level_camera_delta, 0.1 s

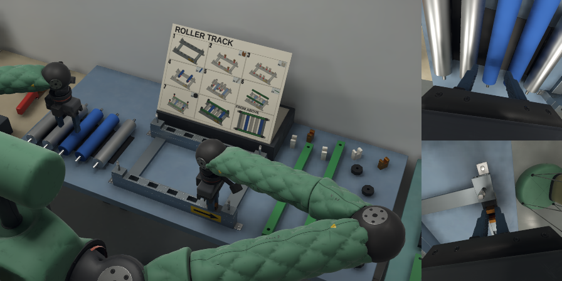R -7 1258 1033, 1 100 0, -43 0 -90, 16. L -489 1235 1357, 0 100 0, 90 0 -43, 57. Base. Camera 1322, -1 69 72, 100 1 0

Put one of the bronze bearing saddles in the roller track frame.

R500500500500500500515 L500500500 B500500500
